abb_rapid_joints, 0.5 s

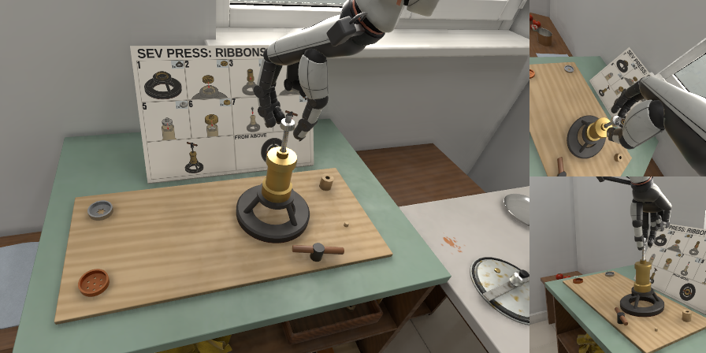R joints 18 31 80 18 49 -68, 763 -133 246, -1 -1 -100, 95 31 -1, 35, tips 21 38 177, 34 95 178, 9 95 178, -14 57 94, -30 55 85. Torso joints 531. Camera 343 163 559, 64 -40 -65, -46 -88 10
MoveAbsJ [18.3,31.5,79.8,18.4,49.4,-68.2], vmax, fine, tool0;
g_MoveTo 35.5;
Set_thumb [21.0,38.1,176.7];
Set_index [33.7,94.9,177.8];
Set_middle [8.9,94.9,177.7];
Set_ring [-13.9,56.7,93.8];
Set_little [-30.0,55.2,84.8];
Set_torso [530.8];

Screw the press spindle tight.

MoveAbsJ [21.7,47.5,54.0,12.0,88.5,-113.6], vmax, fine, tool0;
g_MoveTo 35.8;
Set_thumb [20.7,37.7,176.4];
Set_index [33.8,95.3,178.0];
Set_middle [8.9,95.2,178.1];
Set_ring [-14.0,56.6,93.7];
Set_little [-30.4,55.1,85.2];
